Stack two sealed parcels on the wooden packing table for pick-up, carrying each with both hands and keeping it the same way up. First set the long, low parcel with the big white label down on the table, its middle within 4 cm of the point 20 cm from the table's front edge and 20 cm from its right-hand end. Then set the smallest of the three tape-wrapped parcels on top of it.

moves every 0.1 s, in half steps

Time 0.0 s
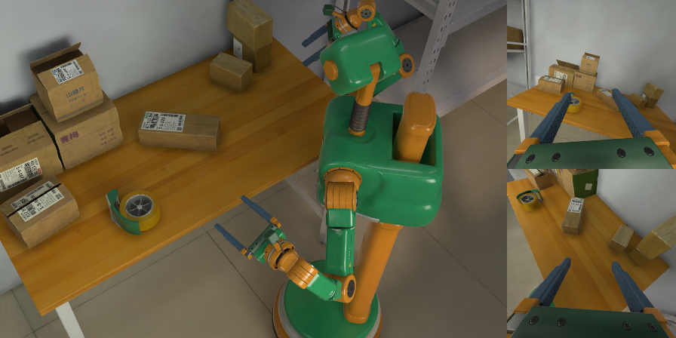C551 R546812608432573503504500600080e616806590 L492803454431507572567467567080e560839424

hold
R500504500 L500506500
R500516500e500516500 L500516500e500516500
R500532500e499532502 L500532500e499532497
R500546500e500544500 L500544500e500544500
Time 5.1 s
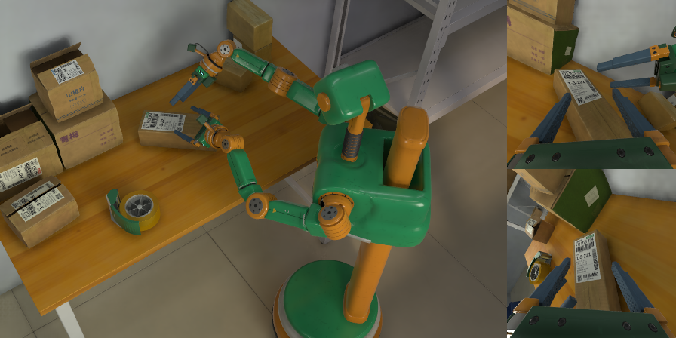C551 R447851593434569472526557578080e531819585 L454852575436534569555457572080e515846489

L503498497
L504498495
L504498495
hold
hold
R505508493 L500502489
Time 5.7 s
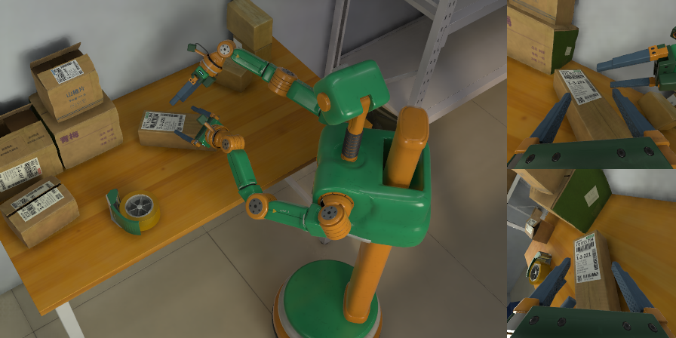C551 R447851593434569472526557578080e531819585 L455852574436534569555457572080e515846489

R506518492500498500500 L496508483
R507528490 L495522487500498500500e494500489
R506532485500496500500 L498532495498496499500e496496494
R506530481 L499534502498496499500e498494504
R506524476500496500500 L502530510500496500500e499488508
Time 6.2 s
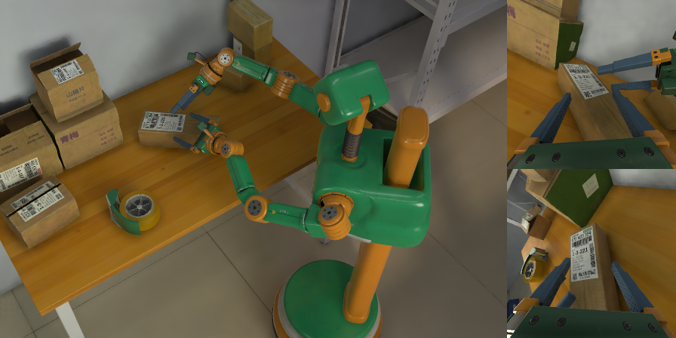C551 R447859590434569470524557579080e534826590 L453859573434535567553457574080e514846487

R505516474 L504520515e500482515
R503506473 L504510515e505482519
R503500477 L504504510e504484517
R504500485 L505500509e504488517
R505500489 Le502492510
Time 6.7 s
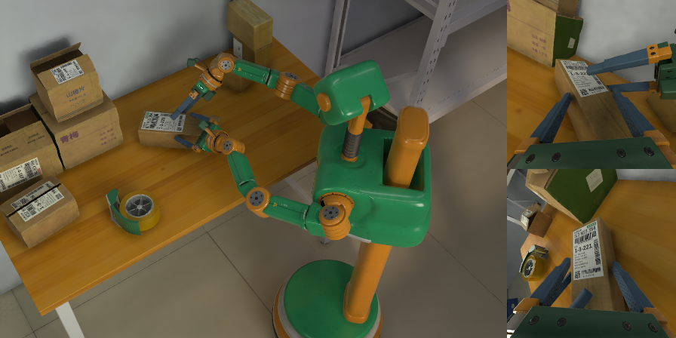C551 R447860586434569471524556579080e536829592 L453861576433535566551458575080e514843490

R503500488
R503500488498498499500
hold
L507498505
R504500486 L506498507
R503498484 L507496509
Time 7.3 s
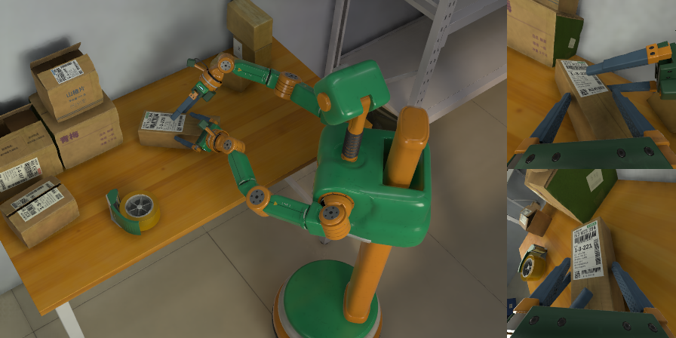C551 R447860586434570471524555580080e536829592 L453861577433535565551458575080e515842491

R503494484 L507492509e499488506
R503486484 L507484509e497482503
R503474484 L509472508e495476502
R505462483 L512460507e495474502
R510454482 L517454507e494474504
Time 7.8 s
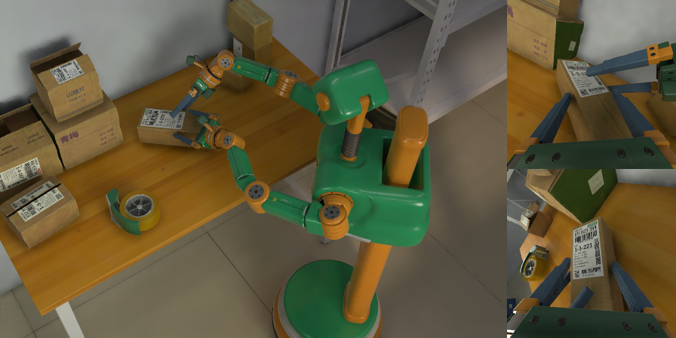C551 R447856586435570472524554580080e536827591 L453857577432536564550459576080e513837490

R513450486 L522450509e496474500
R518456488 L527456514e498476506
R520466489 L527466514e499478502
R514480487 L521480511
R506490485 L514490508504506500500
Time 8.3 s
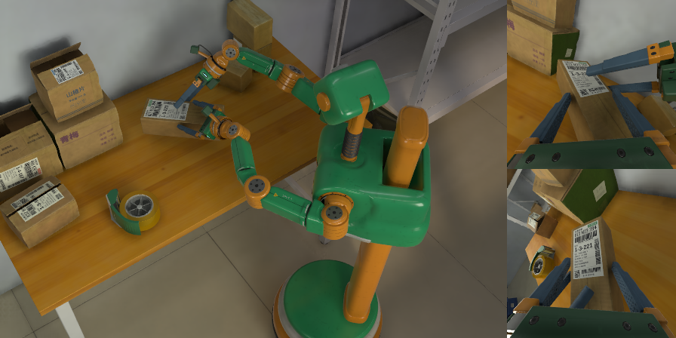C551 R451847587435570472525554580080e538823593 L456848578432536564550459576080e512831490

hold
L509496508
hold
R504496485 L513496510
R516496487 L521494511504508502500
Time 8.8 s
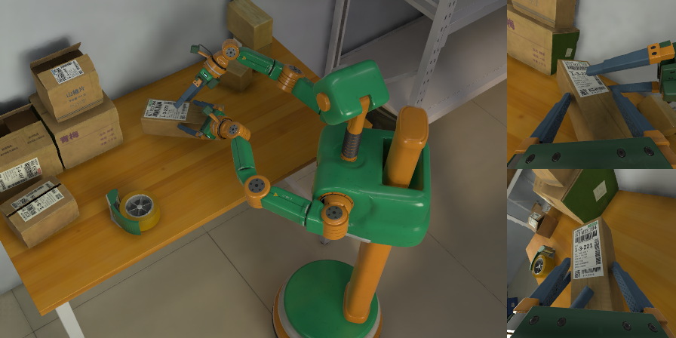C551 R451847587435570472525554580080e538823593 L457848578432536564550459576080e512831490

R528496490496500500500 L533494514504512502500
R545494495496504500500 L550496519504518500500
R559496499495506502500 L564496523504522500500
R575496504495508502500 L578496527504526500500
R586496506494508499500 L587496531504530500500
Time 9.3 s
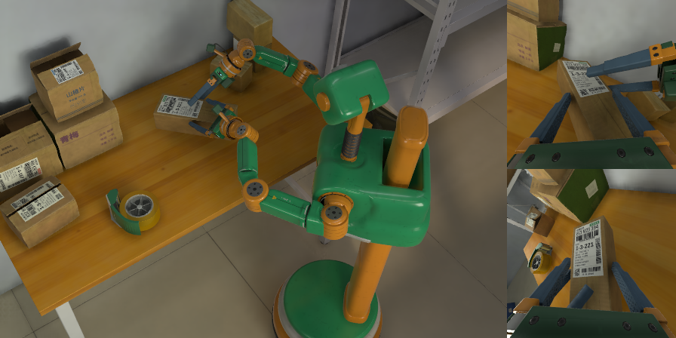C551 R461847590433570476528554579080e552827603 L466848580438536570557459571080e511832487

R590496508494510499500 L591496530504532500500
R592498509494510499500 L596494530504534500500e499504497
R592498509494510499500 L596494530505536498500e499500497
R592498509496512500500 L596496530505536498500e501500503
R590498508496512500500 L598496531504536500500e503498508
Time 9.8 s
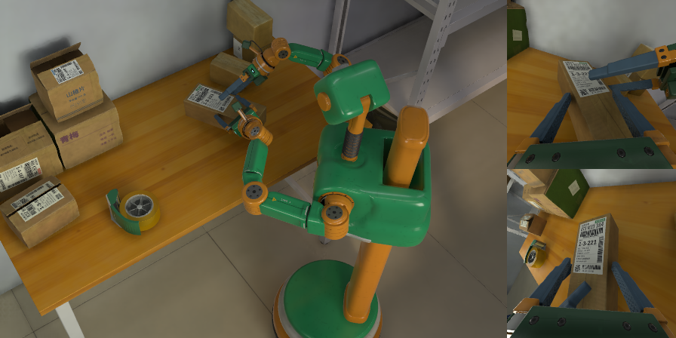C551 R489847597430570485539555574080e579825608 L489848587459536584574458553080e510833486

R591498511496512500500 L600494530504536500500
R589496510494512499500 L600494530503536497500
R589498510496512500500e585494464 L599494529503538497500
R587498511495512502500 L600494530504538500500
R587498511495512502500 L600494530505534498500
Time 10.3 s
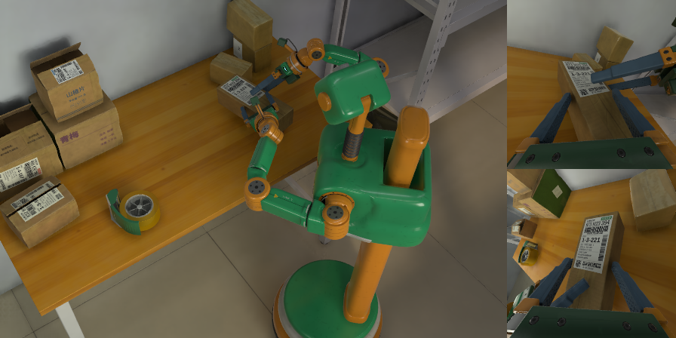C551 R514847602429570495549555568080e605822599 L512847594484536592586459531080e511831489

R587496511497512503500 L603494529503534497500
R587498511497512503500 L603496529503534497500e518488529
R578504511497510503500e546534448 L597502526503532497500e520492530
R570516510497508503500e531556459 L590510523503528497500e522500531
R548532505e514566473 L571526517503520497500e519520526
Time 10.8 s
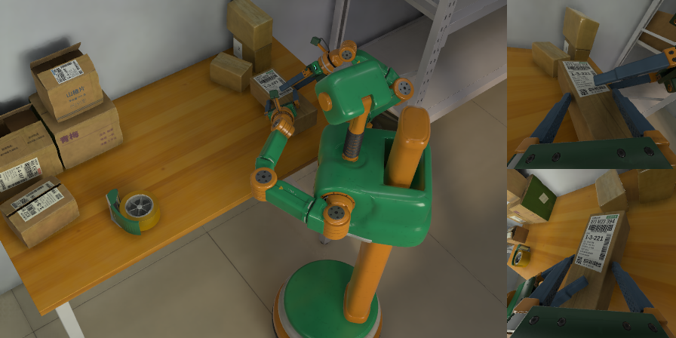C551 R536847607429570503557555562080e621829584 L531849600504536593590458512080e516830496

R526544500e503564484 L552540511505512498500e518534519
R508546497497498503500e499550487 L535544504e513540510
R498540495e495542491 L526536500
R495530491e488546497 L522524500
R493520491e481548505 L519516502
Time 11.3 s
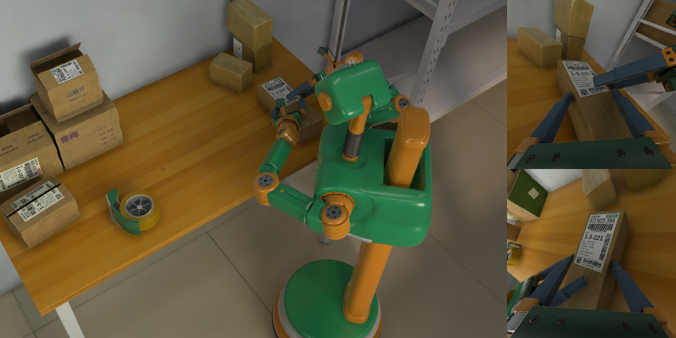C551 R543858609429571504558554560080e621842580 L538859602507536593591459509080e518838497

R492510492e485534504 L519508502
Re490516504
hold
hold
R499502497e487524505 L508504497
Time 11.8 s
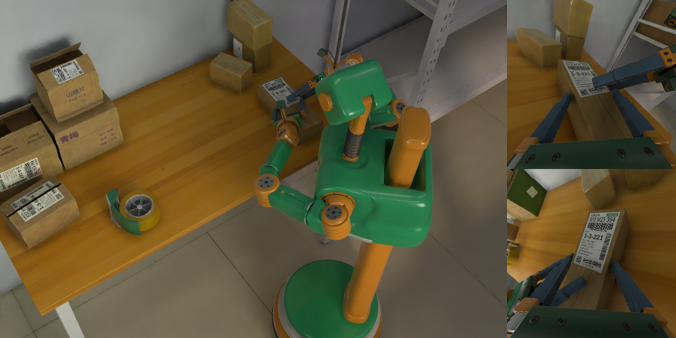C551 R543860609430571505558554561080e619846580 L538860602507535593591460508080e518839497

R507500503e480536507 L499502491
R513486514496498505500e481520514 L490498483
R514468523e488490523 L482490475
R498452536503504499500e485468541 L475488467501498498500
R473446547508512497500 L466486462499494497500
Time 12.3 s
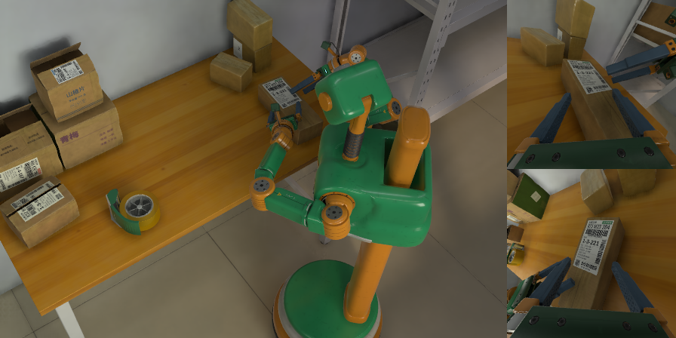C551 R545854615429570504558555560080e615847586 L534859597510534593590458506080e514838492

R444456554513518495500 L459484459498490499500
R425472557516520494500 L453484458498486499500
R417486556518522494500 L452486460498484499500
R416492553519524495500e446466544 L452486460498484499500
R414494554519526495500e431466544 L451484457497482501500
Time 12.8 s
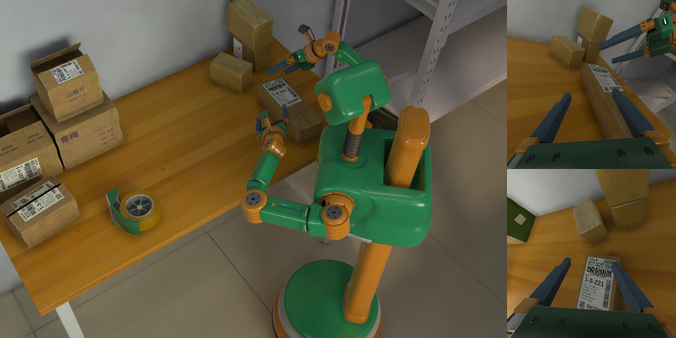C551 R526848629436573524571544555080e603834600 L522855587499536593588457518080e509837481

R414494554519526495500 L450484459497482501500
R414496554522526494500 L450486459498482499500
R416496553521526496500 L450486459500482500500
R418496554519524495500 L451484457499480502500e492486468
R417496556518522494500 L451484457497480501500e494484473
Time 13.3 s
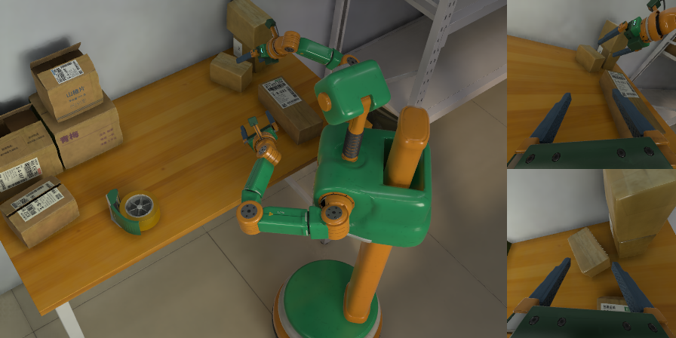C551 R502848644450571549585530544080e580825608 L508851576483537591584457533080e506835472

R422500560517520496500 L452484460498482499500e496488474
R429504563516518498500 L452486460498484499500
R442506560511510500500 L457486464497486501500
R452508556 L464488467499488502500
R464506548 L472490473500490500500
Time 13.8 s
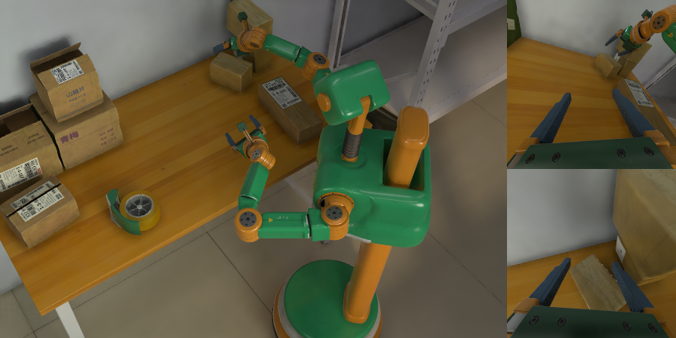C551 R485850660459569560590523536080e556821604 L496848566471539587579458545080e505832464

R474504537 L481492479500492500500
R487502520 L489494489
R497500507 L496498494
hold
hold
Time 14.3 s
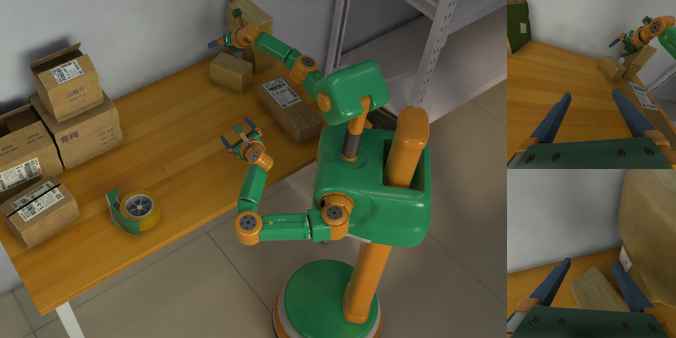C551 R481850665458568561590523536080e548821601 L493847563468539586577458548080e505832462

hold
hold
R502498494
R505498493
R505498493
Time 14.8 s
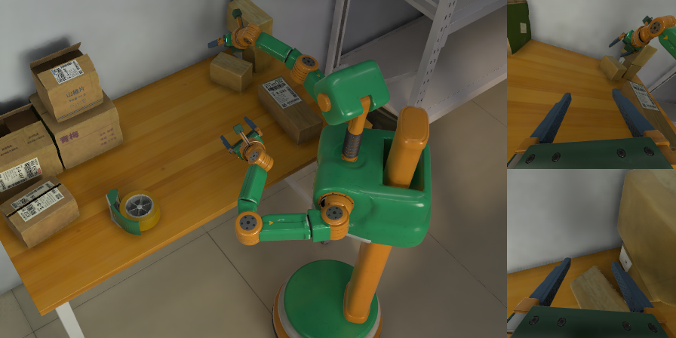C551 R481850665458567561590523536080e549821601 L493847563468539586577458548080e505832462

hold
hold
R501512503
R501528507502502501500
R501544503
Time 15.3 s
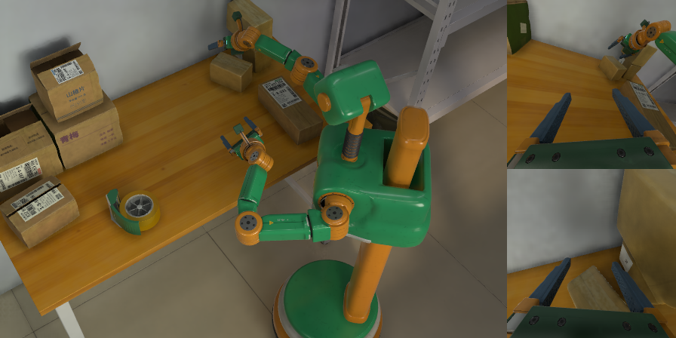C551 R481855666458567562590523536080e549822601 L493847563468539586577458548080e505832462

R499550493501502503500
R498532469499492508500
R498506445499480513500
R501492437498474514500
R501492437498470514500
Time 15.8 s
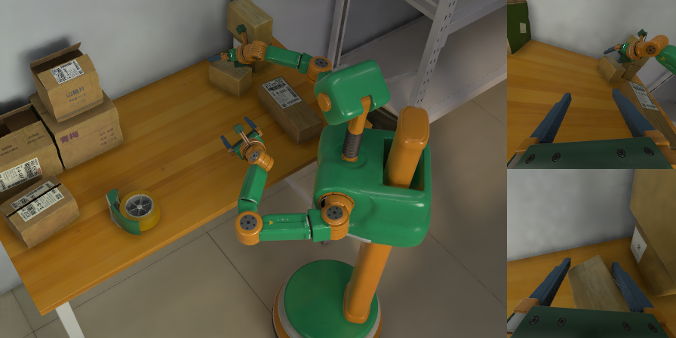C551 R480860657446563556584530546080e561827606 L493847563468539586577458548080e505832461

R498494438498468514500
R498494438499468513500
R500494435498472510500
R499494432497478507500
R495496430498486504500
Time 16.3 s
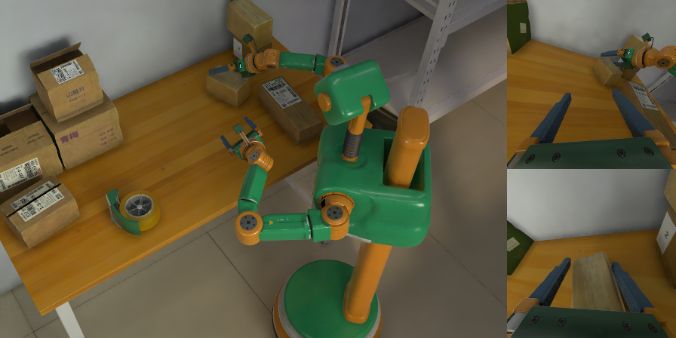C551 R479859639427557538565539565080e574827608 L493847563468539586577458548080e505832461

R494498428
R493500425
R493500425
R493500425
R492500427
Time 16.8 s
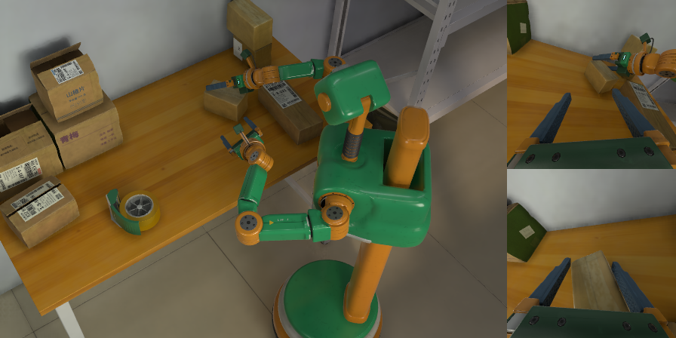C551 R477859620426556538564540566080e572828608 L493847563468539586577458548080e505832462

R493500430
R493500434e468496497
R494500443499500497500e468496497
R494498452e471498496
R496498464e479502498
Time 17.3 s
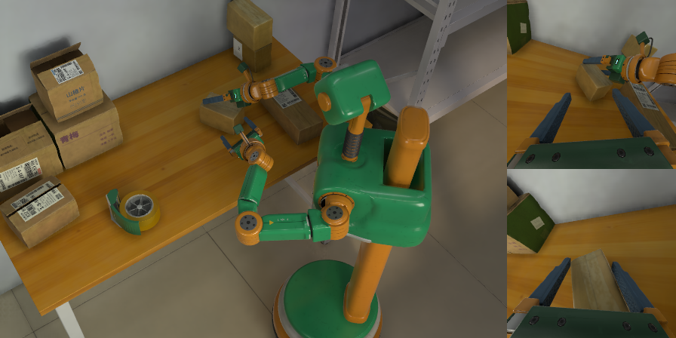C551 R475859605427557538565540565080e565828607 L493847563468539586577458548080e505832462

R498498473e486500498
Re494500499
R501500494
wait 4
R501498498
hold
hold
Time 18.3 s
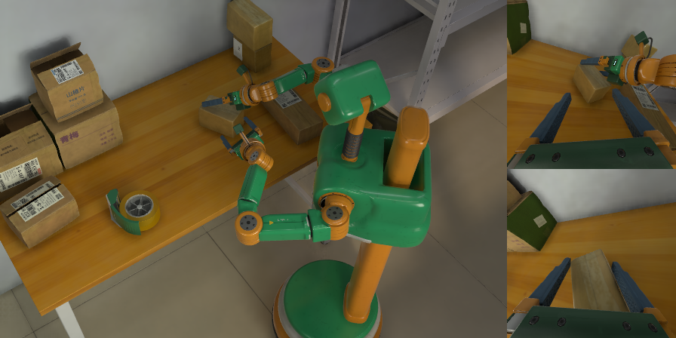C551 R475859603427557537564540565080e563828607 L493847563468539586577458548080e505832462

R503498497497494501500 L502500501
R505496493494486499500 L500502504
R508496491487480499500 L497504512
R511494489483476499500 L493506517
R511494489483474499500 L492510525
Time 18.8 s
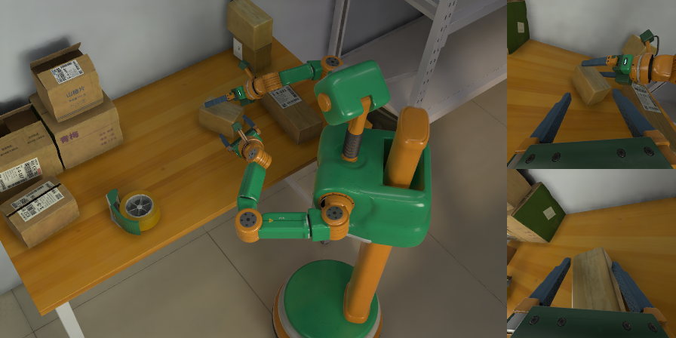C551 R477859601423561519554546571080e570827608 L492848567468539586577458548080e505832464

R511492489483472499500 L489512530500500500500
R511492489481472498500 L488514534
R510492491481472498500 L485516535e504500532
R510492491482472501500 L484516539500502500500
R510492491484474502500 L485514541
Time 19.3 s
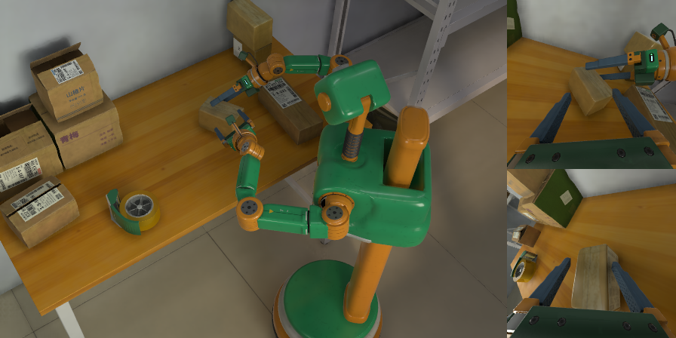C551 R479858600423563489536557573080e577826608 L488853577469540586577458547080e506833473

R510492491485474500500 L484516543
R510492491486476498500 L484516543502500501500
R508494491489482500500 L485516541
R506496492493488501500 L487514540
R506496492 L494510534
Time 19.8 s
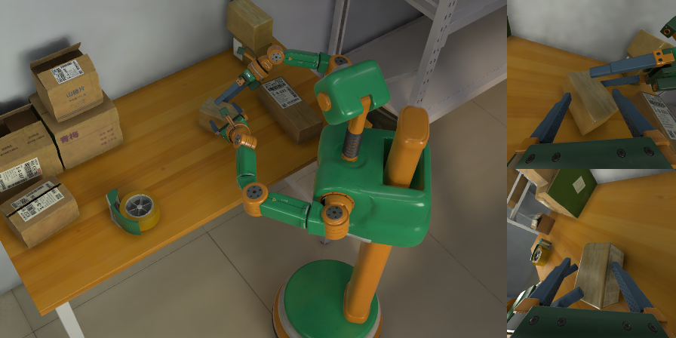C551 R481857599427561470525565572080e576827608 L484857589470540587578457546080e510833485

R505496493 L503506529
R503498493500500500500 L507502520
L511498515
R499498491 L512498512
hold
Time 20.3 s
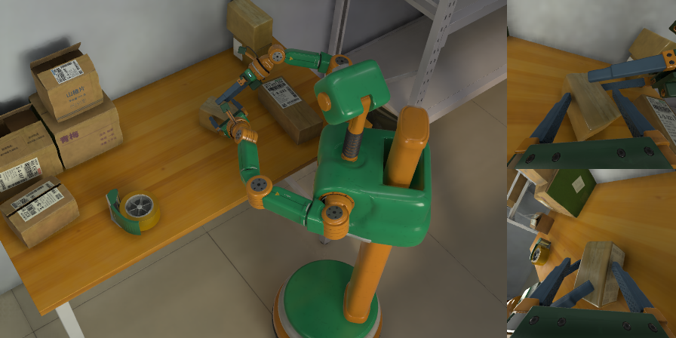C551 R482856599427562472526563573080e577826608 L483858593468540586577459549080e513833491

hold
hold
R497494488 L513492505
R497488486 L513486505
R497478486 L513478505
R497470486 L514468504
